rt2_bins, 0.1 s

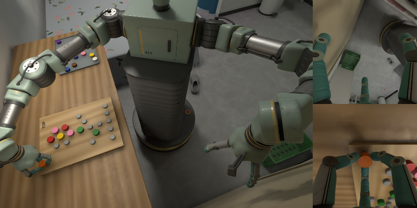R 637 -399 826, -1 0 -100, -100 -6 1, 25, tips 0 -21 146, 18 10 146, -18 10 146. L 496 330 1042, 0 0 -100, 0 -100 0, 142, tips 0 82 147, 71 -41 147, -71 -41 147. Base. Camera 683 151 1574, -50 -15 -85, -23 97 -4

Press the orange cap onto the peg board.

0 128 128 127 128 128 128 236 128 128 128 128 128 128 128 128 128 128 128 128 128 128 128 0 128 128 128 128 128 128 128 128 128 128 128 128
